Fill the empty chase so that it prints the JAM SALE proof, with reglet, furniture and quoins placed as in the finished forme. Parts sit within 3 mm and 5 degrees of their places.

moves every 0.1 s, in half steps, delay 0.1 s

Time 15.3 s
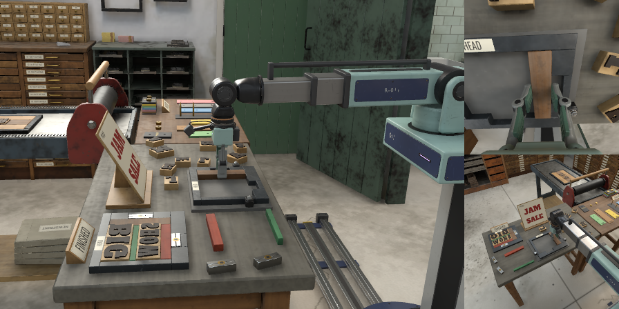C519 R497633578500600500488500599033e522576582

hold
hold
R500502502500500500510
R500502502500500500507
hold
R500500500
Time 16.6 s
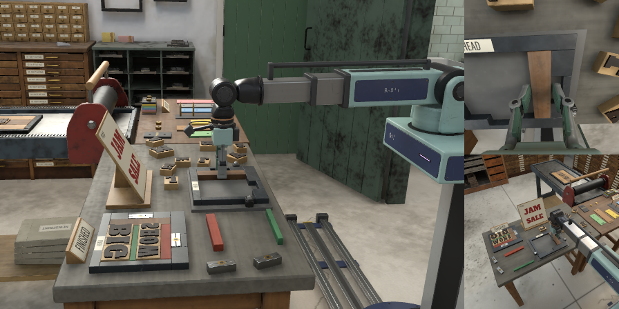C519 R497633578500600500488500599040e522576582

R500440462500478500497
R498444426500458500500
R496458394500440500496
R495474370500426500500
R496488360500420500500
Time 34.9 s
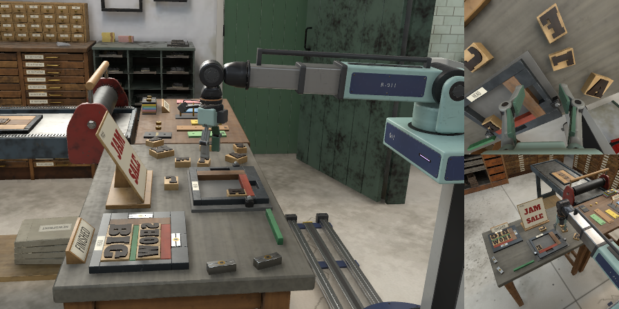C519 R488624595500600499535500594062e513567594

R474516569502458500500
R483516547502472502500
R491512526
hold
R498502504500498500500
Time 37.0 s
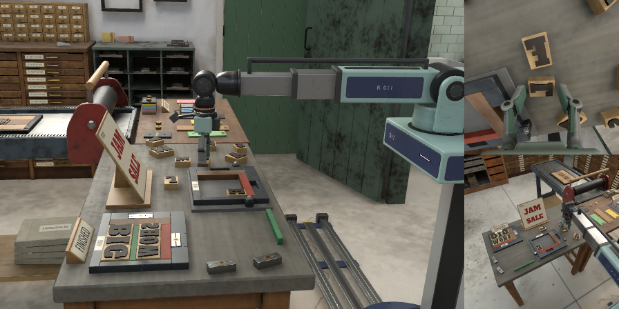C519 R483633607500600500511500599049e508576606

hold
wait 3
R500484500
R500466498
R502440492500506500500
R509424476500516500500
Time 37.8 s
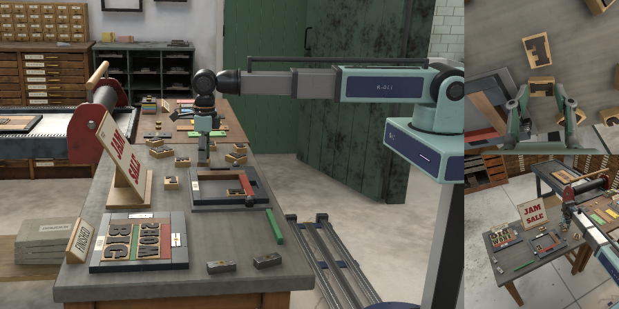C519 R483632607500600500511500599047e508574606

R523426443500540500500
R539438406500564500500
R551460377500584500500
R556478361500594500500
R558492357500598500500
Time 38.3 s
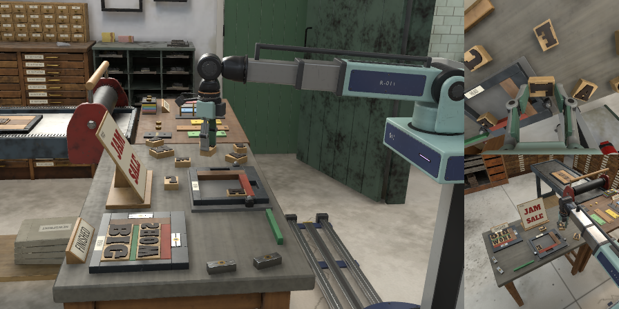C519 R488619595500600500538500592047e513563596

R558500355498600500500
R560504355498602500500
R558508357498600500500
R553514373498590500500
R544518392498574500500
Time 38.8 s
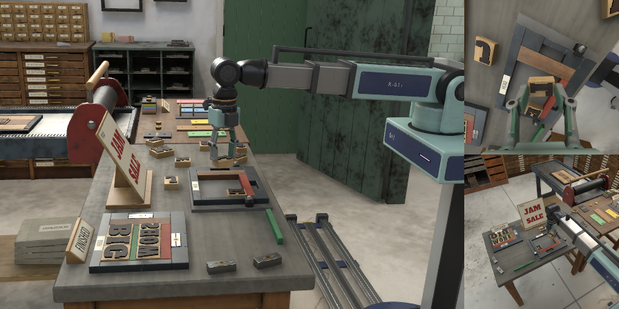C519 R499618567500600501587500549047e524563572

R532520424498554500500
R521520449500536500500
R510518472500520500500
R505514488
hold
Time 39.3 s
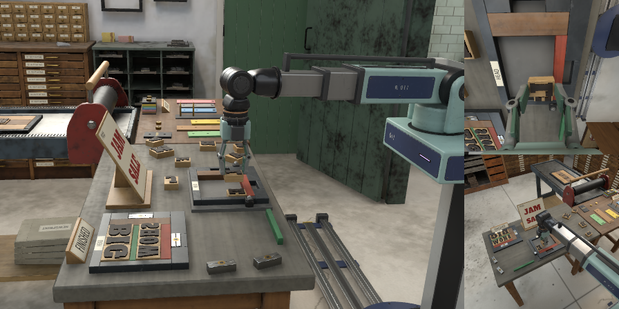C519 R505622551500600500599500514047e529566559

R500504500
hold
hold
R500518500
R500534500
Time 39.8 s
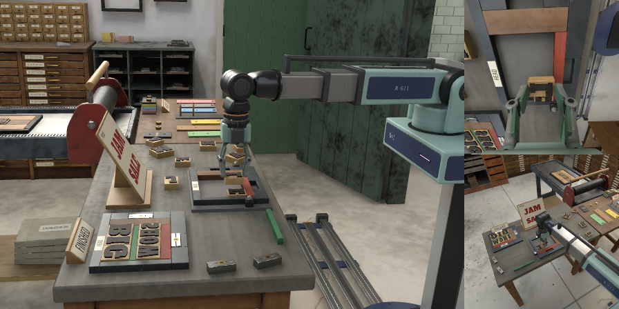C519 R506623551500600500599500513047e529567559

R504542500
R506536498
R506524496
R504516496
R502512496
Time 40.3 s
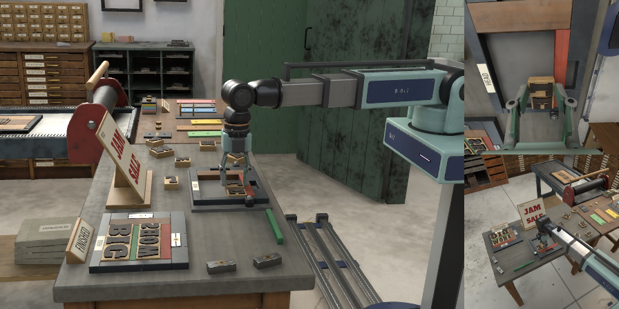C519 R506630551500600500599500513047e530572559

hold
hold
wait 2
R502502500500500500510
R502502500500500500506
hold
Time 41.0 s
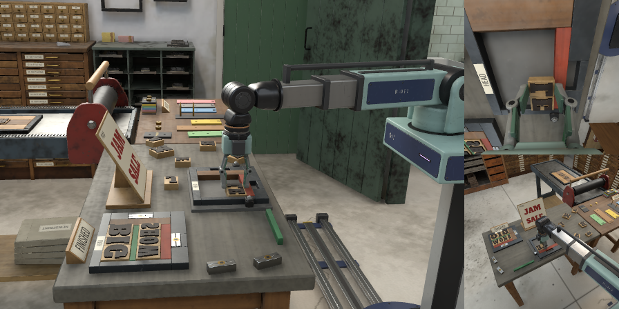C519 R506631550499600500599501512047e530574558

hold
hold
R498498500
hold
hold
R500500500
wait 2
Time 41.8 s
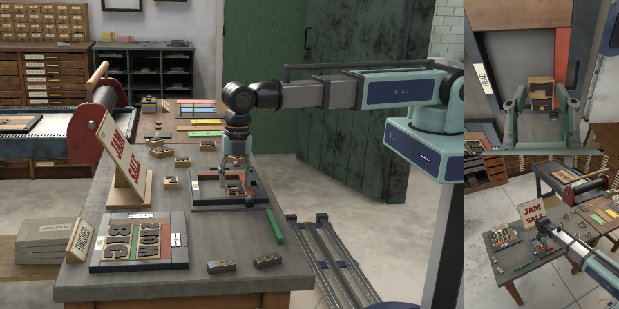C519 R507631550500600500599500513053e530574558

R498486504
R493472510500498500500
R480460531500494500500
R465460556500488498504
R445468585500482500500
R430476608500478500506
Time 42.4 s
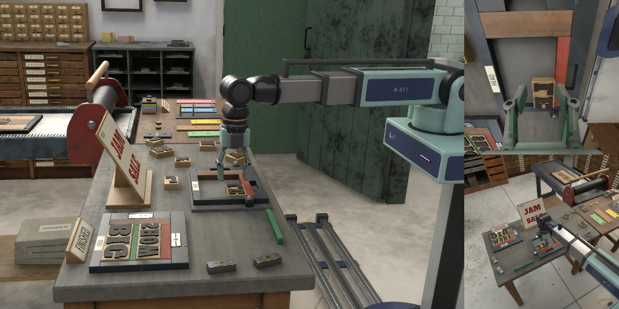C519 R504626554500600500599500515053e528570562

R421488622500474500500
R419494628500474500500
R417498630500472500500
R417500632500472500503
R417500632502472500500
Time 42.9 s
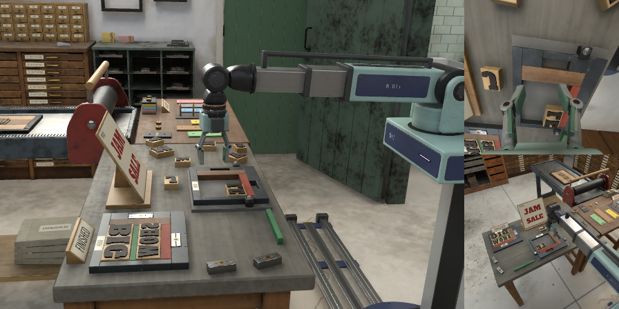C519 R490623576500600500595500531059e514567581

R417500632502472500500
R417500632502474500500
R417500632500474500500
R417500632500474500500
R417500632500472500500
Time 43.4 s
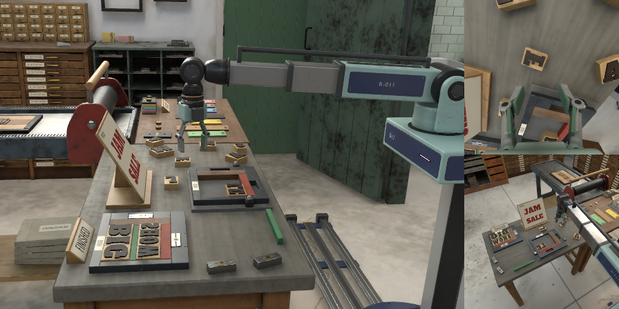C519 R473623602500600500588500548062e498567602

R417500632502472502500
R417500632502472502500
R417500630502472502500
R417502630500472500500
R417504630500472500500
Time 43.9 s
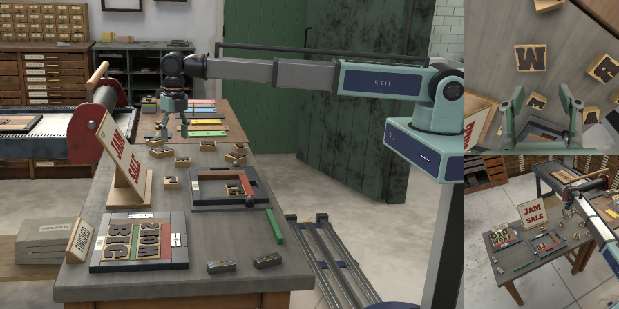C519 R457623628500600500577500564062e482567625

R419508630500474500500
R428512614502476500500
R439514597502480500500
R456516570502486500500
R471516546500490500500
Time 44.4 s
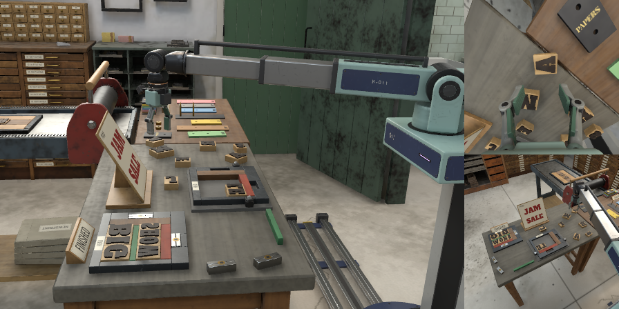C519 R442625651500600500565500576062e466568646

R485512525
hold
hold
hold
hold
R500512500500504500500
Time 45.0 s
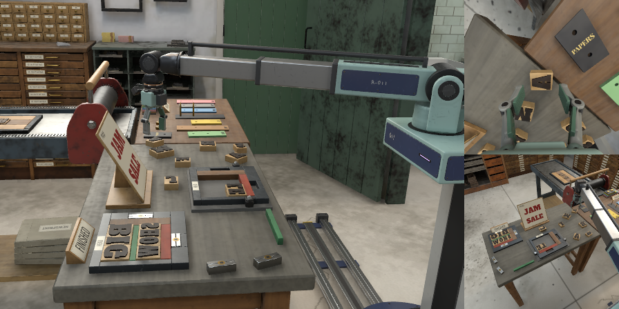C519 R438627657500600500561500579062e462570651

R500526500500508500500
R500536500
R498536500
R500528500
R500518500
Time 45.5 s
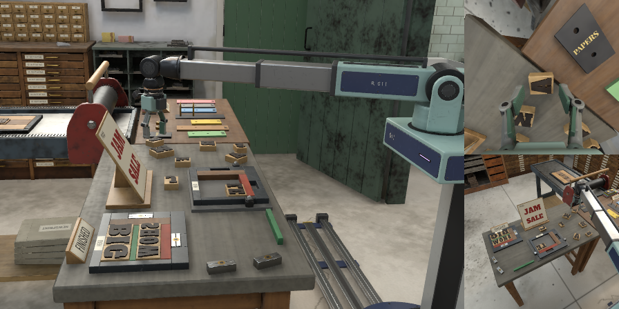C519 R438631657500600500564500577062e462574651

hold
R500504500
R500502500500500500474
hold
hold
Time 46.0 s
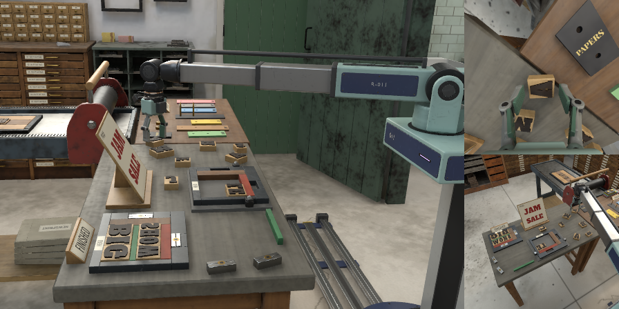C519 R438633657500600500564500577061e462576651

hold
hold
hold
R500484500
R500466498
R504440492500502500500
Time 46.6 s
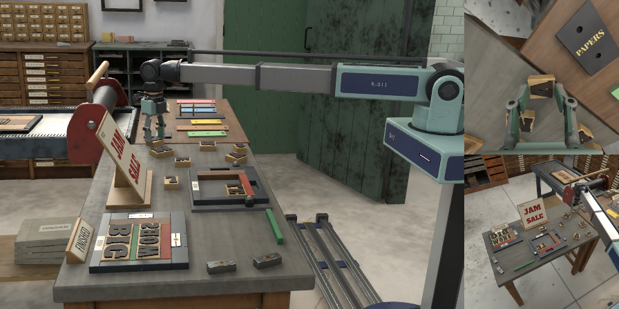C519 R438633657500600500564500577047e462576651

R513426481500504500500
R533426452500512500500
R554436421500518500500
R572458396500524500500
R583478382500526500500
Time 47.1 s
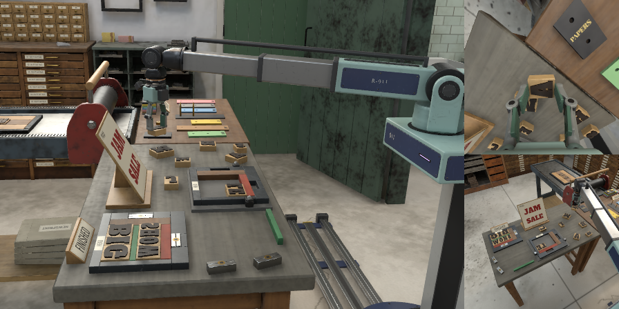C519 R442621651500600500568500574047e466565646

R585490377500528500500
R587496375500528500500
R587500375500528500500
R587500375500528500500
R587500377500528500500
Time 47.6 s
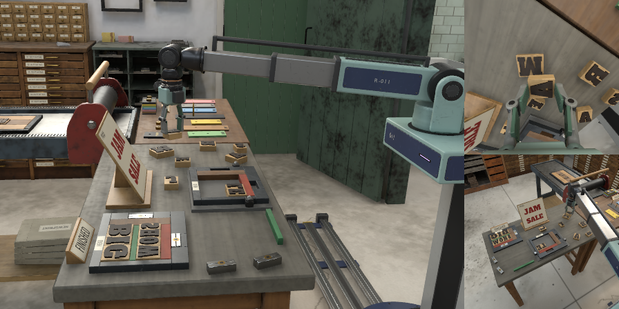C519 R458618628500600500580500560047e483562624

R587500377498528500500
R585500375498526500500
R585502375498526500500
R585500375500528500500
R587500375500528500500
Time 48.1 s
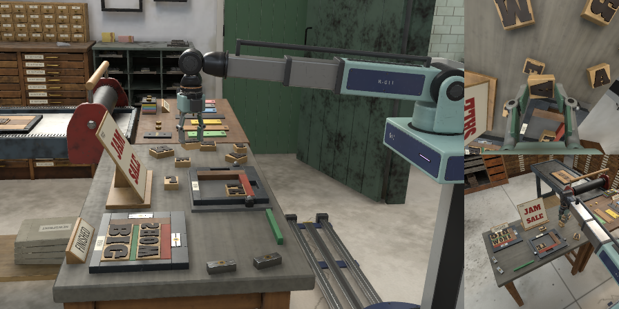C519 R475618603500600500590500544047e500562603

R587500375500528500500
R587502375498528498500
R587506377498528498500
R585510378498528500500
R576514392498524500500
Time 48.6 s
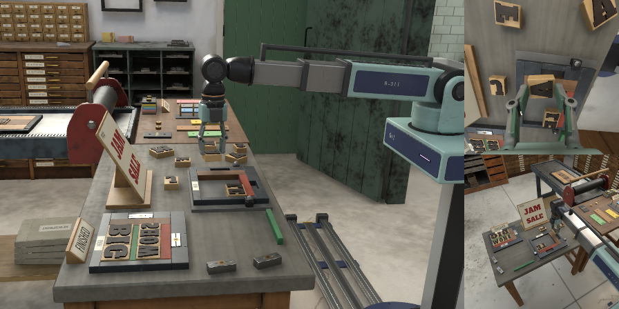C519 R492618579500600501596500526047e516563582

R563518409500520500500
R544520434500514500500
R528520458
R515516477498504500500
R507512490
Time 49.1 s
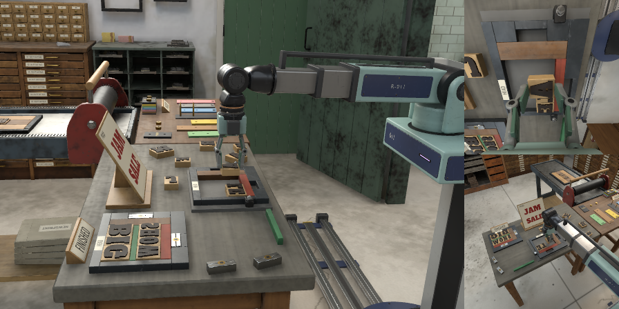C519 R503622562500600501599500513047e528566568

R502508496
hold
hold
hold
R500518500
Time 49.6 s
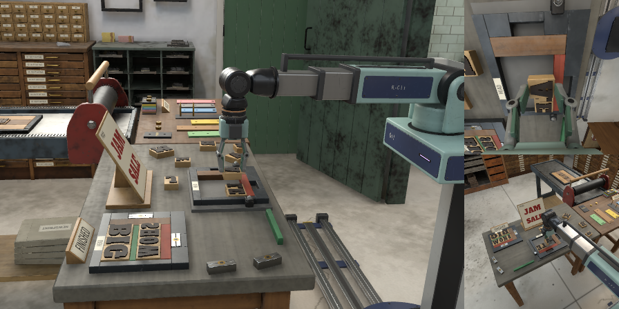C519 R504623560500600500599500513047e528567567

R500536500
R504542500
R506536498
R506524496
R504516494
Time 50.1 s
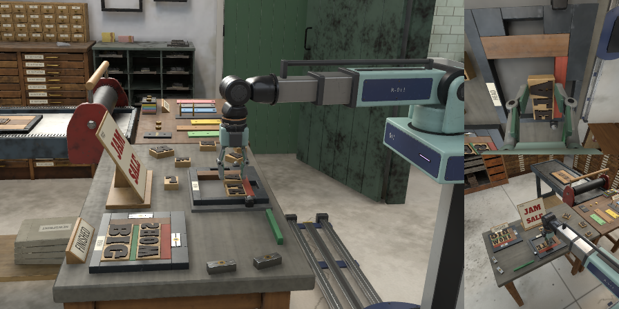C519 R505629560500600500599500513047e529572567

R502512496
hold
hold
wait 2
R500500500500500500510
R502500500500500500506
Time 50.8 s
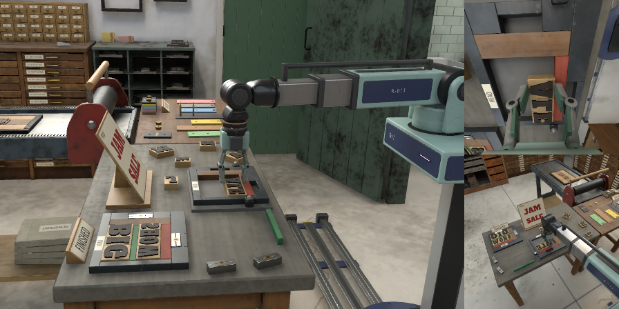C519 R505631560500600500599500513047e529574567

hold
hold
R500500500
hold
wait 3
R500486502
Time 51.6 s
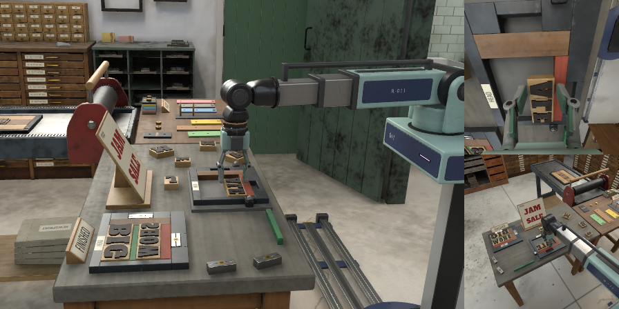C519 R505631560500600500599500513053e530574567

R500472508500496500503
R502460532500482500500
R505460562500464500505
R507466597500446500500
R509476623500430500503
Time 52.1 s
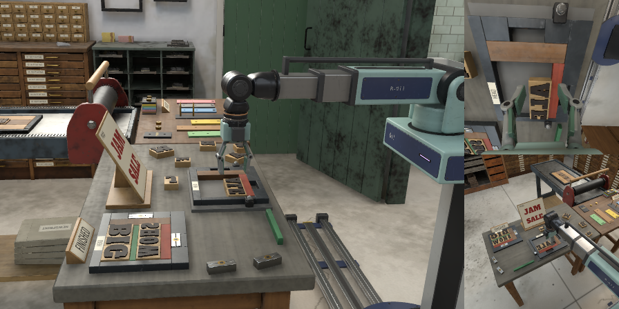C519 R506625565500600500597500523058e530570570

R510486639502422500500
R512494647502416500500
R512498649502416500500
R512500649500414500500
R510500649500414500500
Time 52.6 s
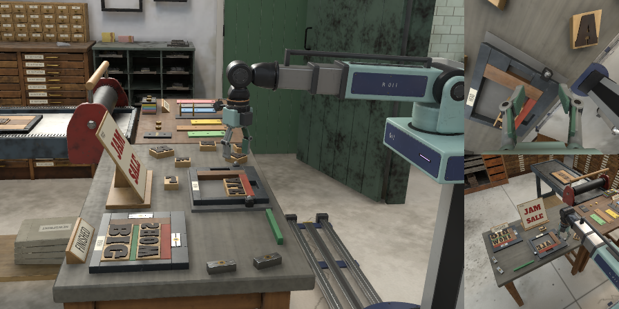C519 R508623592500600500572500569061e532567592

R510500649502414500500
R510500649502414500500
R512502649502414500500
R512504649502414500500
R512508647502416500500
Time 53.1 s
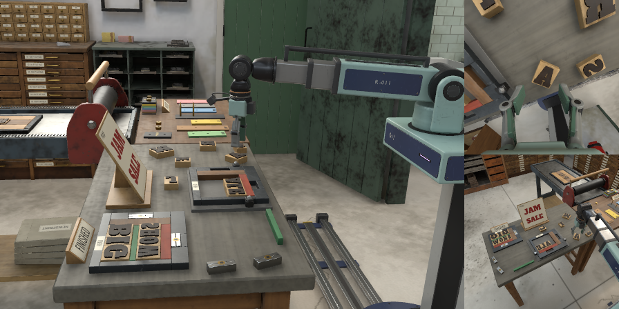C519 R510623621500600499523501597061e534567616

R509512631502424500500
R508514611502436500500
R506516578502454500500
R505516552502470500500
R502512528
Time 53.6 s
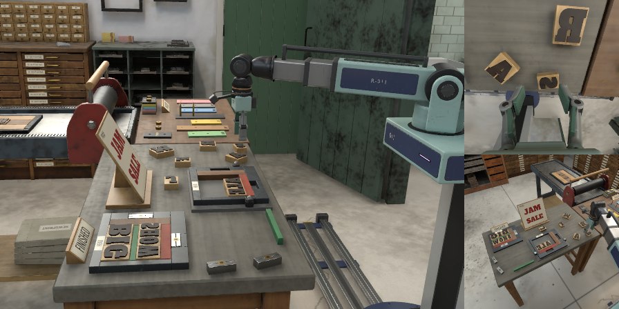C519 R511625644500600500478500598061e535569636

R501508512500492500500
R500502504
hold
hold
hold
R500514502
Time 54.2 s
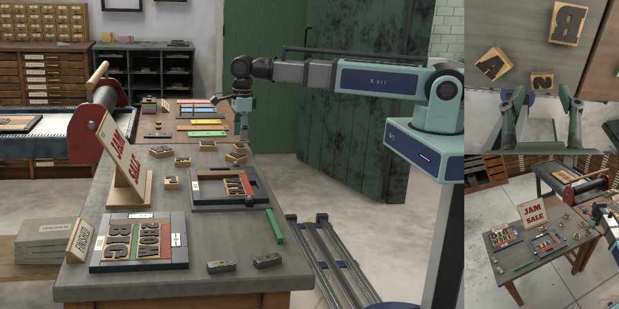C519 R512627646500600500473500596061e536570639

R500526502
R500536502
R500536502
R500528500
R500518500
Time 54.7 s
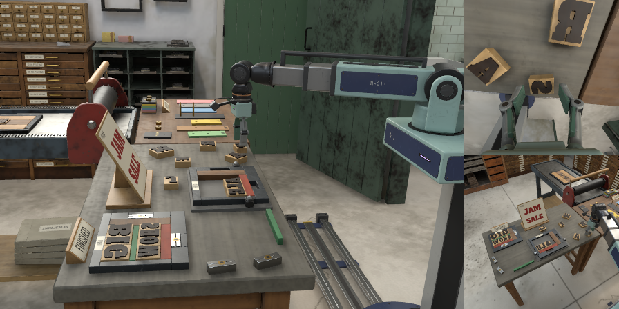C519 R512632647500600500473500596061e536574640

hold
R500504500
hold
R500502500500500500475
hold
R500500500
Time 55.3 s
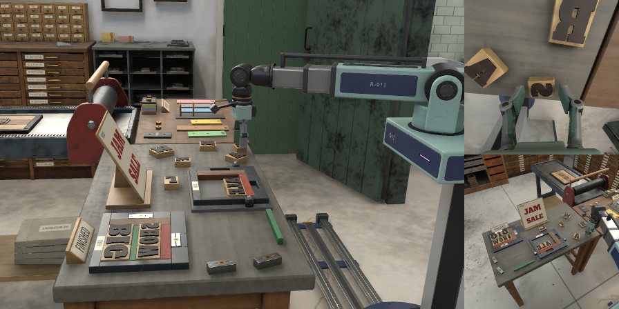C519 R511633647500600500473500596061e536576640

hold
hold
hold
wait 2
R500486500
R500468500
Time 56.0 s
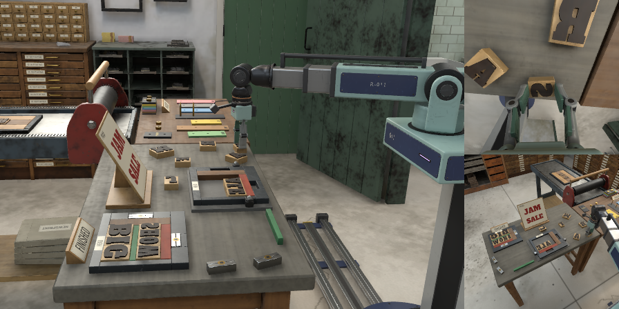C519 R511633647500600500473500596047e536576640

R500444494500496500500
R499428482500490500500
R495426448500472500500
R491436411500454500500
R487456381500438500500
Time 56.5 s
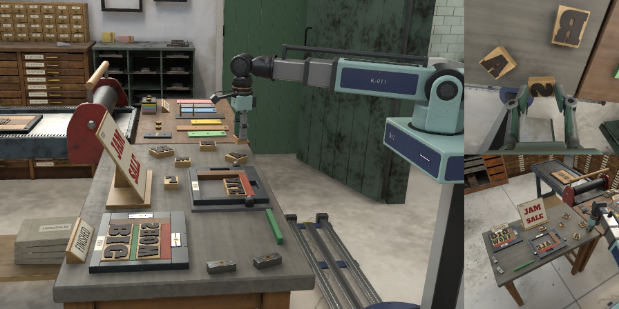C519 R511624644500600500469500595047e536568638

R485474365500428500500
R486490359500424500500
R484496355500424500500
R484500355500424500500
R484500355498424500500
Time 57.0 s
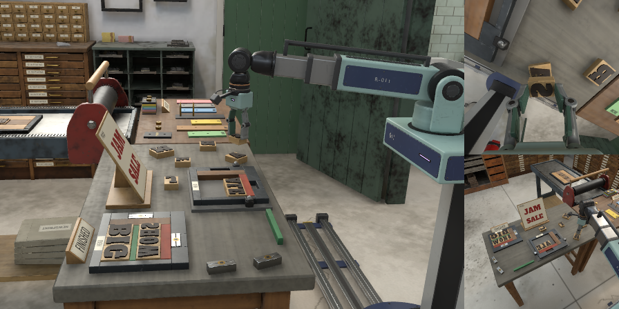C519 R509618619500600501430499571047e533563616

R484502357498422500500
R486502357498422500500
R486506355500422500500
R486510359500426500500
R487514373500434500500
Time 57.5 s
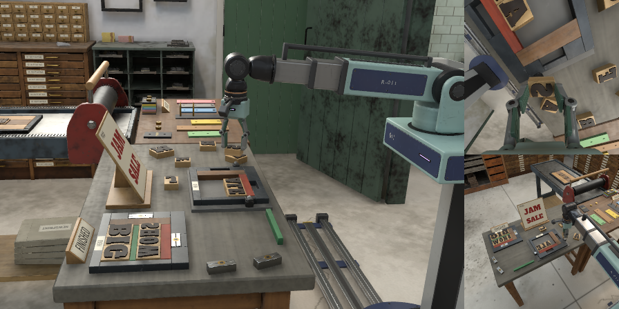C519 R505618591500600500403500526047e530563593

R488518395498444500500
R492520425498460500500
R495520452498474500500
R497516474
R499512488500494500500
